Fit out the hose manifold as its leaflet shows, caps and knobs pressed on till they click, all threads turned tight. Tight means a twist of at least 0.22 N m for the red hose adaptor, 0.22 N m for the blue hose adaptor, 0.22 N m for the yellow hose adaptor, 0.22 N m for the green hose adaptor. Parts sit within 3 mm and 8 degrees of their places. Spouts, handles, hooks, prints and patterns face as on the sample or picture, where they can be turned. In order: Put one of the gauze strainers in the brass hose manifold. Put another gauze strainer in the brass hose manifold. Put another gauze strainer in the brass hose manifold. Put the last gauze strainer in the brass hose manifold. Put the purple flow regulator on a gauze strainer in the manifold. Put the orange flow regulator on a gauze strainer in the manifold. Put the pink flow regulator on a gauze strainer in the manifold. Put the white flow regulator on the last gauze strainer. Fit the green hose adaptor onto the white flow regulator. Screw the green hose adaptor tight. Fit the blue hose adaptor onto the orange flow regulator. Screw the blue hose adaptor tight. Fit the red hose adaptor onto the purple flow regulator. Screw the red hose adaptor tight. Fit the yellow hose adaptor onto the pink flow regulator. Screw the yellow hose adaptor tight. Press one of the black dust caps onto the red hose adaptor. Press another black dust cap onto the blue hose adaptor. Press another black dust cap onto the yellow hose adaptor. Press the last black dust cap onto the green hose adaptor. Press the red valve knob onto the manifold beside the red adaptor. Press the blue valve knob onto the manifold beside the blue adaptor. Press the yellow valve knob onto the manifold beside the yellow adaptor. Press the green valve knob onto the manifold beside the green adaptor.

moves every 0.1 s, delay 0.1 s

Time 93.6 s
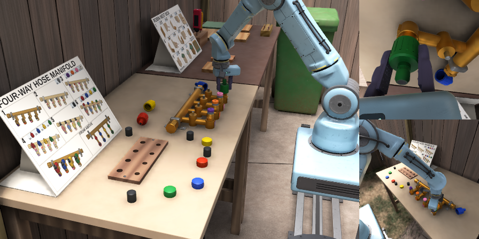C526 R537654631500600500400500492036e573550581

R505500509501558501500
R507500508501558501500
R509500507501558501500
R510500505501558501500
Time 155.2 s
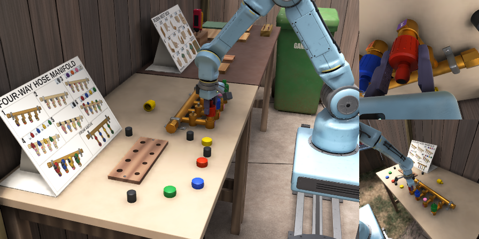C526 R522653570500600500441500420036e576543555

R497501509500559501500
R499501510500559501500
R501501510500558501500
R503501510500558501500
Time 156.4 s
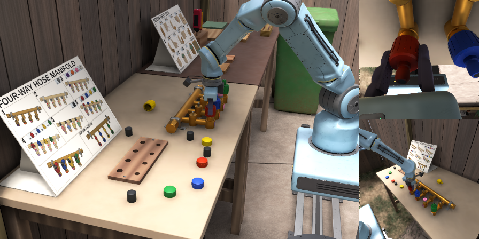C526 R526653578500600498522501597036e567552532

R506500500502530500511
R504500501501517500500
R502500501501506500500
hold
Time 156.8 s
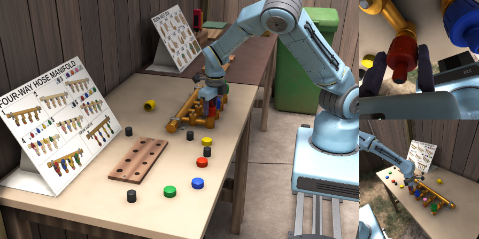C526 R528653578500600499558501582048e566555525

hold
R499501502500492500500
R499501505500482500500
R496500505500469499500
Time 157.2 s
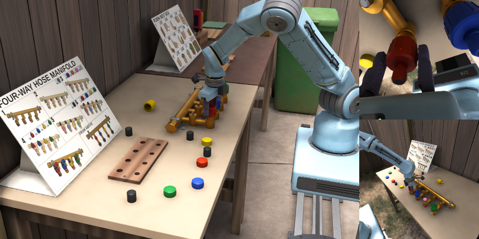C526 R527653579500600500551500586048e566555525

R493500504500457499500
R490500502500449499500
R489500499500445500500
R489500496500442500500
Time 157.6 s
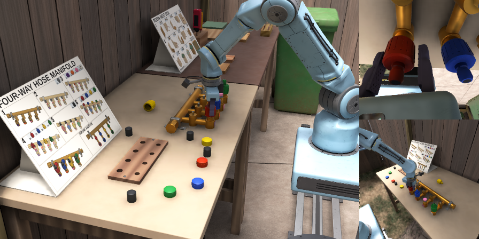C526 R524653580500600500486500599048e567551534

R490500495500442499500
R491500493500441499500
R493500490500442499500
R495500489500442499500
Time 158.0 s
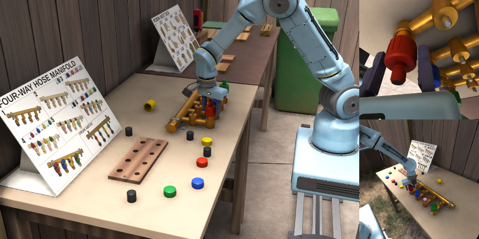C526 R520653578500600500420500561048e569548543

R497500489500442499500
R500500488500442500500
R503500488500442500500
R505500490500442499500
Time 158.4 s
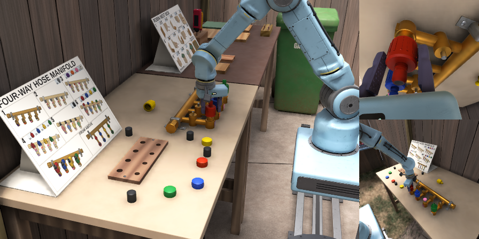C526 R520653572500600500406500467048e572545550

R507500491500442499500
R510500493500442499500
R510500495500442500500
R511500498500442500500
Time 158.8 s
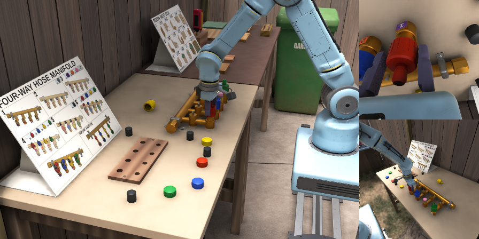C526 R523653569500600500466500406048e576543556

R512500500500442500500
R511500502500442500500
R510500505500443500500
R509500507500443500500
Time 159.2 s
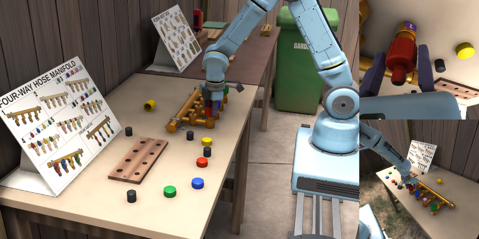C526 R528653569500600500552500415048e581541564

R507500508500444500500
R505500509500444500500
R503500511500445500500e505502516
R500500511501445500500e504503516
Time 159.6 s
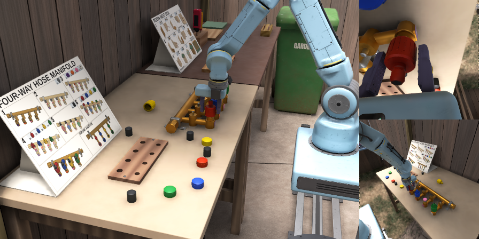C526 R530653573500600500599500483048e584541573

R498500510501444500500e503505520
R496500510500446500500e502506522
R495500509500449500500e501506521
R494500506500457500500e500506517
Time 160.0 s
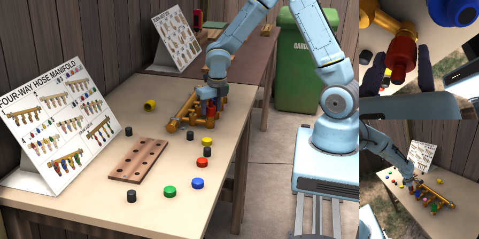C526 R529653578500600500579500561048e585543581

R494501503500467500500
R495501500500478500482
R497500499
R499500499500498500500
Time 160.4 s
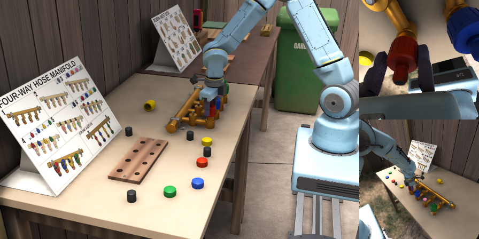C526 R527653579500600500546500589042e585546586

R500500499
hold
R500500500
R500500500500500500490
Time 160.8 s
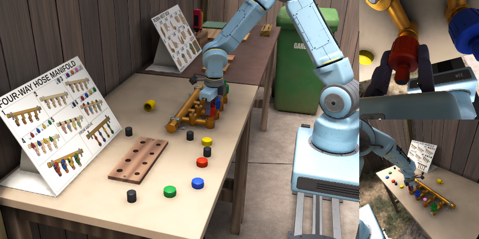C526 R527653578500600500546500589037e585546586

hold
hold
R502500499499511500500
R503500498499523500500
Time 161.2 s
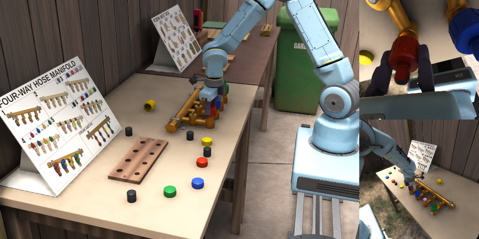C526 R527653578500600500546500589037e585546586

R504500496500536500500
R505500494499546500500
R504500493499551500500
R503500492499554500500
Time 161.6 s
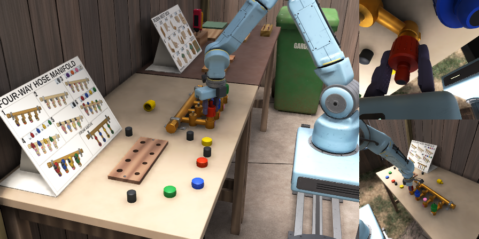C526 R529653576500600500588500547037e584544581

R501500492499556500500
R500500492499556500500
R498500492500555500500
R496500493500556500500
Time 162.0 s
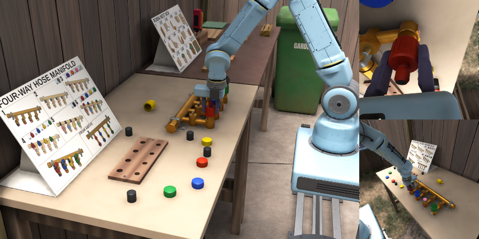C526 R529653572500600500594500466037e583542572

R495500494500557500500
R494500495500558500500
R493500497500558500500
R492500499500559501500
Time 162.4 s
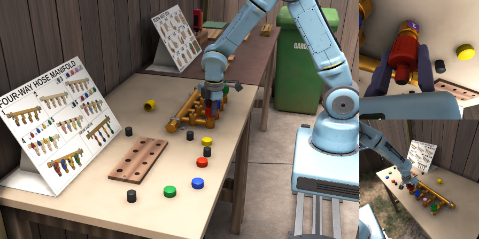C526 R526653570500600500535500406037e580542564

R492500501500559501500
R492500503500559500500
R493500505500558500500
R494500506500558501500
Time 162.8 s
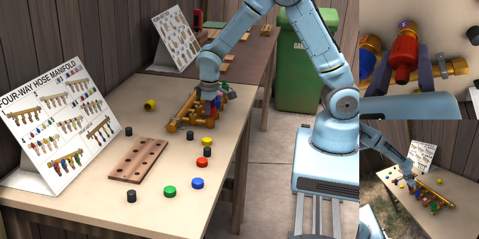C526 R522653570500600500450500413036e576543557

R496500508500559501500
R497500509500559501500
R500500510500558501500
R501500510500558501500
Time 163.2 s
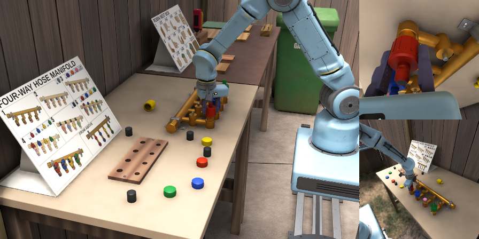C526 R520654573501600500403500474036e573545550

R503500510500558501500
R505500509500558501500
R507500508501558501500
R508500507501558501500
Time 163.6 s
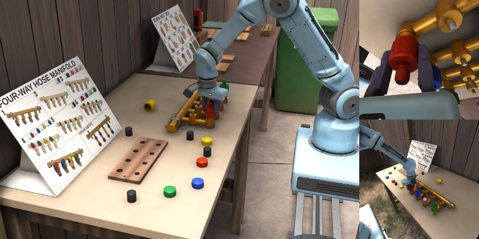C526 R521654577501600499425501567036e570548543

R509500505501558501500
R510500504501559501500
R510499502502555501500
R509499501502550501500
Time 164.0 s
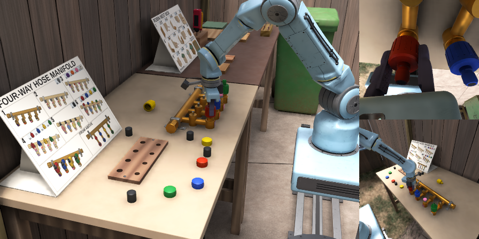C526 R525654578501600499504501600037e567551534

R508499500502541501500
R506499500502530500510
R504499501501518500500
hold
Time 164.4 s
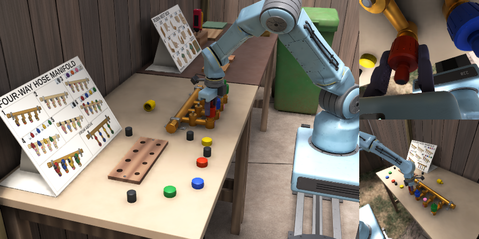C526 R527654578500600499556500583041e566555525

hold
hold
R500500502500492500500
R499500505500482500500
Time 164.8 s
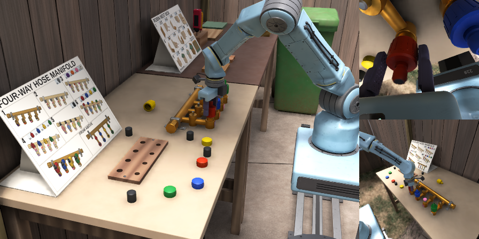C526 R528654578500600500557500582047e566555524

R496500505500469499500
R493501504500457499500
R490501501500449499500
R489500499500445500500
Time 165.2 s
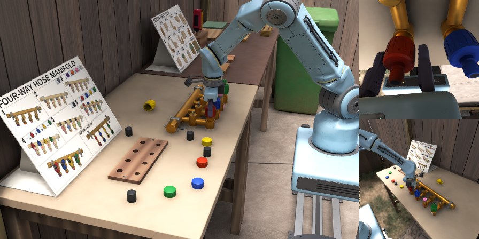C526 R525654580500600500507500600047e567552531

R489500496500442500500
R490500495500442499500
R491500493500442499500
R493500491500442499500
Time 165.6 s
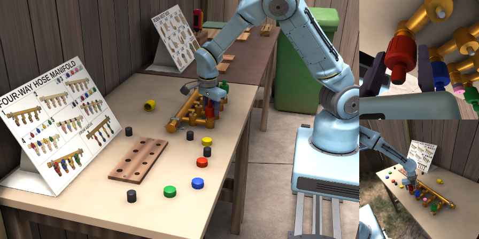C526 R521654578500600500428500569047e569549541

R495499489500442500500
R497500488500442500500
R500500488500442499500
R503500489500443499500
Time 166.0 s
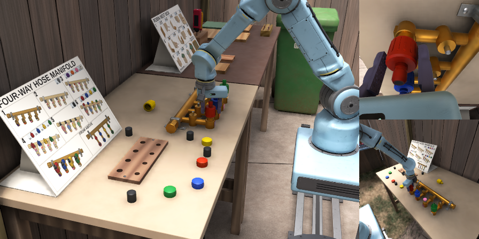C526 R519654573500600500401500487047e571546548

R506500490500442499500
R507500491500442500500
R509500493500442500500
R510500495500442500500
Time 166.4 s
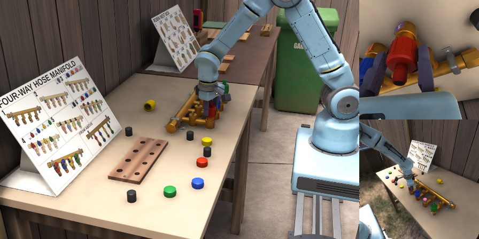C526 R522654569500600500446500416047e575544555

R511500498500442500500
R512500500500441500500
R511500502500441500500
R510500504501443500500
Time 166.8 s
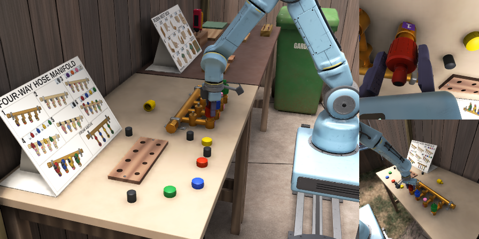C526 R526654569500600500521500402047e579542562

R509500507501443500500
R507500509500444500500
R505500510500444500500
R503500510500444500500
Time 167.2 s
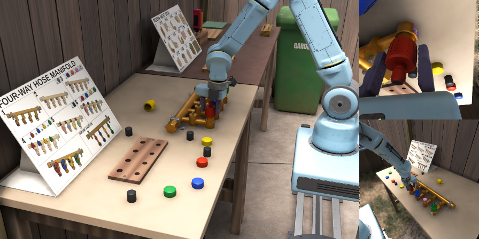C526 R530654572500600500593500462047e583541570

R501500510500445500500e503503518
R498500511500445500500
R496500510500445500500
R495501509500449500500
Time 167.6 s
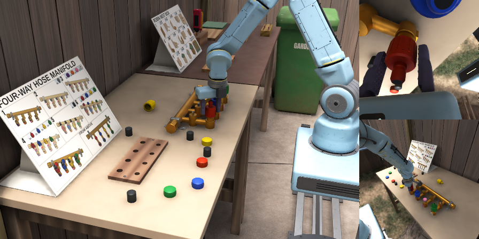C526 R530654576500600500594500535047e585543579

R494500506501456500500
R494500502500467500500
R495500500500479500482
R497500499500491500500
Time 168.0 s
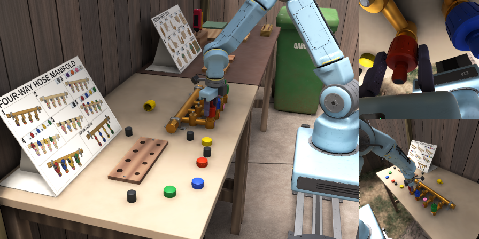C526 R528654579500600500550500587047e585545586

hold
R500500499
hold
hold
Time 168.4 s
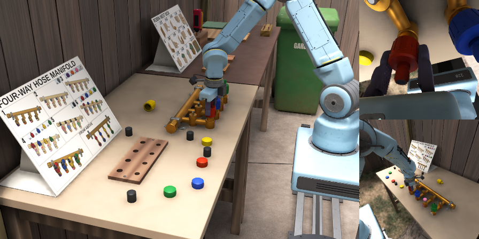C526 R527654578500600500546500589037e584546587

hold
hold
R501500499500510500500
R503500498500523500500
R504500496500536500500
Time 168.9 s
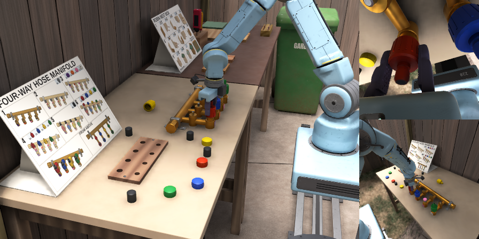C526 R527654578500600500551500586037e584546586

R505500494499545500500
R504500493499551500500
R503500492499554500500
R501500491500555500500
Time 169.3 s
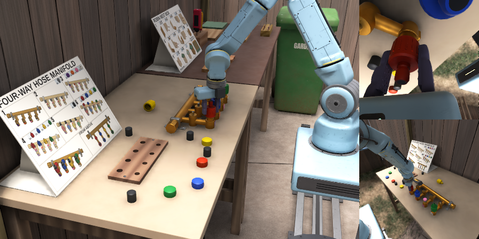C526 R529654576500600500593500538037e584543579

R500500492499555500500
R498500492499556500500
R496500493500556500500
R495500494500556500500
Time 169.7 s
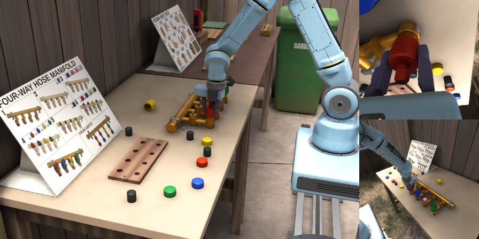C526 R529654572500600500585500447037e582542571

R494500495500558500500
R493501497500559500500
R492501499500559500500
R492501501500559500500
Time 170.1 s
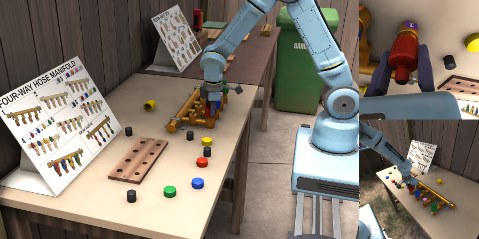C526 R526654570500600500525500403037e579542563

R492500503500558501500
R493500505500558501500
R494500507500558501500
R496500508500559501500
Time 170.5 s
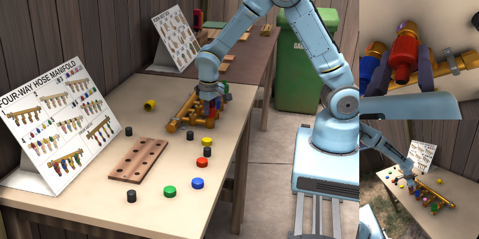C526 R521654571500600500432500426037e575544555

R497500509500559501500
R500500510500558501500
R501500510500559501500
R504500510500558501500
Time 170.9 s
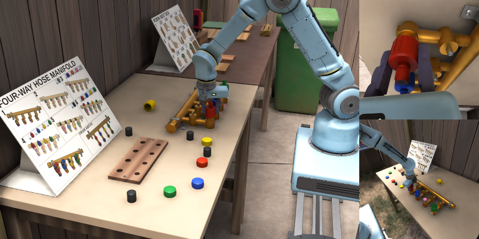C526 R520654574501600500400501506037e572546549

R505500509500558501500
R507500508501558501500
R508500507501558501500
R509500505501558501500
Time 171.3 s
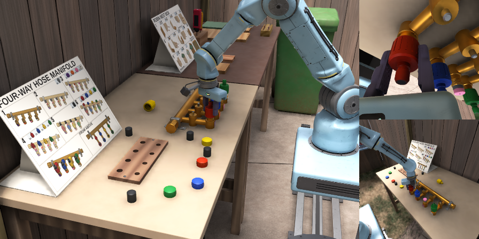C526 R522654578501600499442501581037e569548541

R510500504501558501500
R510500502502555501500
R509500501502551501500
R508499500502541501500
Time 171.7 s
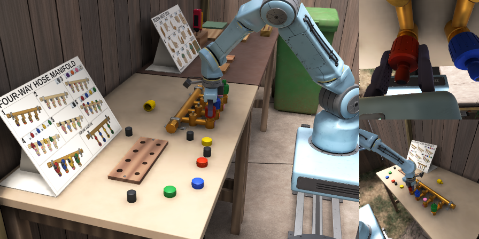C526 R526654578500600499523501597037e567552532

R506499500502530500510
R504499501501518500500
hold
hold
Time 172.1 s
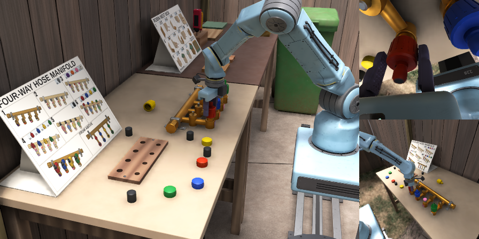C526 R528654578500600499558501581047e565555525

hold
R500501502500492499500
R499501504500481499500
R496500505500469500500
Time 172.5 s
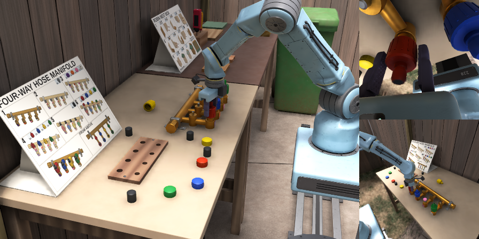C526 R527654579500600500551500586047e565555525

R493500504500457500500
R490500502500448499500
R489500499500445499500
R489500496500442500500
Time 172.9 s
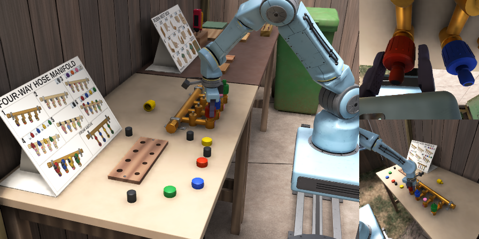C526 R524654580500600500486500599047e567551534

R489500495500442500500
R491500493500442499500
R493500490500442499500
R495500489500442499500
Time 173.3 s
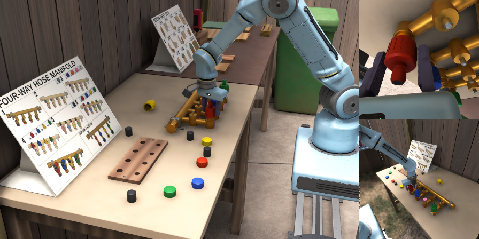C526 R520654577500600500414500552047e569548543

R498500489500442499500
R500500489500442500500
R503500489500443500500
R505500489500441499500
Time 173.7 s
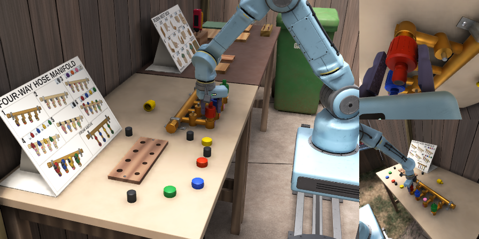C526 R520654572500600500406500466047e572546550

R507500490500442499500
R509500493500443500500
R510500495500442500500
R512500498500441500500
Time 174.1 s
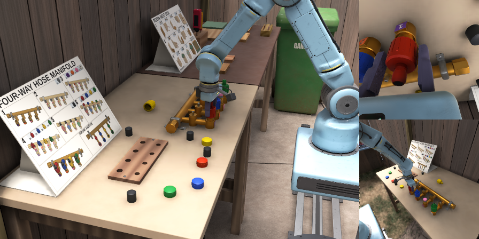C526 R523654569500600500466500406047e576543557

R512500500500442500500
R511500502500443500500
R510500505500443500500
R509500507501443500500
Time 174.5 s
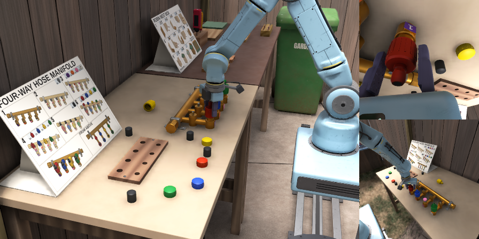C526 R527654569500600500542500409047e580542565

R507500509501443500500
R505500509500444500500
R503500511500444500500e505502518
R500500511500444500500
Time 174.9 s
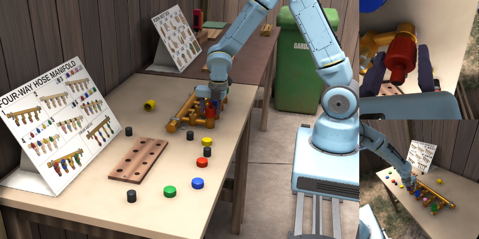C526 R530654573500600500598500482047e583542573

R498500510500444500500
R496500510500446500500
R495500508500450500500
R494500506500456500500
